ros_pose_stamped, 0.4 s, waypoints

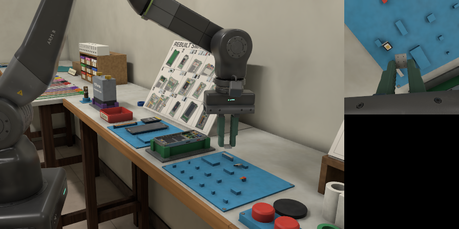R 578 -51 58, 0 0 -100, -100 8 0, 17. Camera 340 -779 333, 14 95 -27, 99 -14 0
pose: {position: {x: 0.5784, y: -0.0506, z: 0.0581}, orientation: {x: 0.679, y: -0.734, z: 0.001, w: 0.002}}
gripper: {position: 0.0167}

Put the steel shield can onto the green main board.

pose: {position: {x: 0.5350, y: 0.0428, z: 0.0611}, orientation: {x: 0.793, y: -0.609, z: -0.002, w: 0.003}}
gripper: {position: 0.0140}
